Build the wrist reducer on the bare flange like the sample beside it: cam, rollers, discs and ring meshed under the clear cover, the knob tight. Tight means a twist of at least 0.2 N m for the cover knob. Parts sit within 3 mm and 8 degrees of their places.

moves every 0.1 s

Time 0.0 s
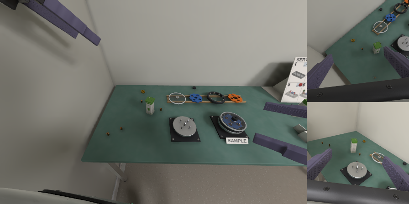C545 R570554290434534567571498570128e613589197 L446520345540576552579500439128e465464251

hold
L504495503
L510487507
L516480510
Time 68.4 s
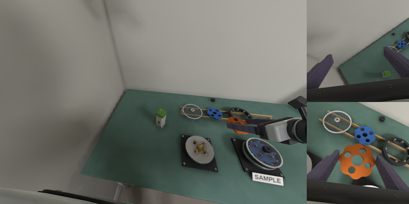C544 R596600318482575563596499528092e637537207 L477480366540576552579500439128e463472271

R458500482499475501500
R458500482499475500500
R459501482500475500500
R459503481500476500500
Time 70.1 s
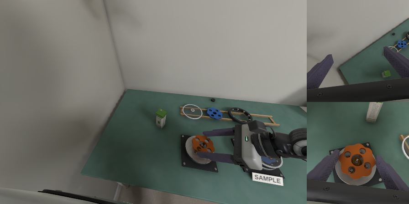C545 R552608298444576534552500585092e637541219 L477480366540576552579500439128e464472271

R500513500
R501512500
R501510500
R501506500
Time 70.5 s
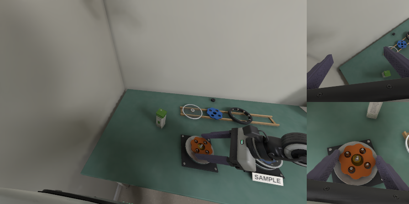C545 R552614298444576534552500585092e637543220 L477480366540576552579500439128e464472271

R500503500
hold
R500501499
hold
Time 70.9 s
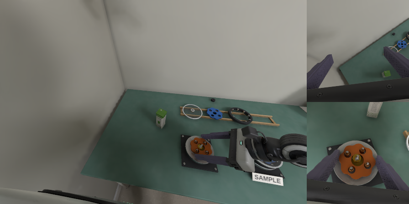C545 R552615298444576534552500585092e637543220 L477480366540576552579500439128e464472271

R501500500
R501500501
hold
R500501501
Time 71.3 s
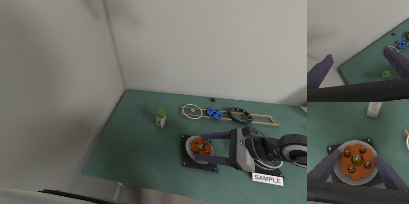C545 R552615298444576534552500585092e637543220 L477480366540576552579500439128e464472271

R500502500
hold
hold
hold
R500503500
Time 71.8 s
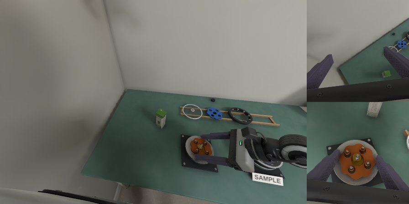C545 R552615298444576534552500585092e637543220 L477480366540576552579500439128e464472271

R500504500
R500503500
hold
hold
R500502499500500500510
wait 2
